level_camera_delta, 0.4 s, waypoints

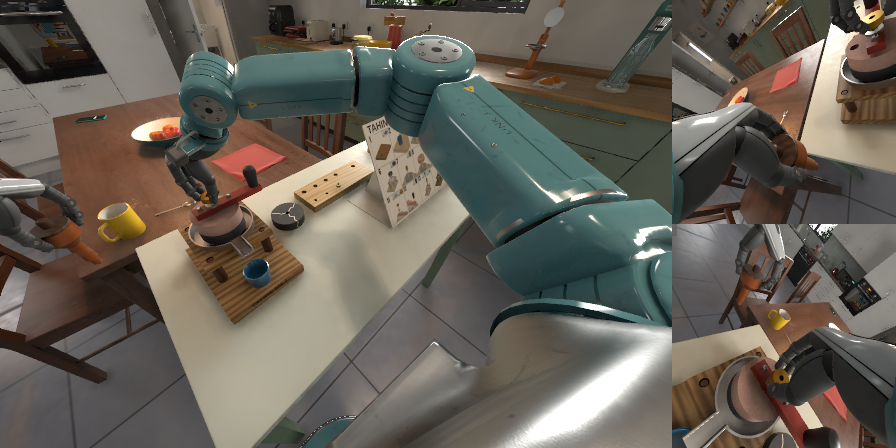R -266 284 360, 0 100 0, -91 0 41, 22, tips 15 28 124, 22 63 125, 4 66 125. L -502 299 276, 0 100 0, 2 0 -100, 46, tips 15 -14 125, 21 -74 125, 4 -75 125. Base. Camera 492, 0 71 70, 100 0 0

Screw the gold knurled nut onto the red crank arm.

R499501502500601498501t501499500i500499500m500499500 L500499499500500500485t501472494i499517496m500509498
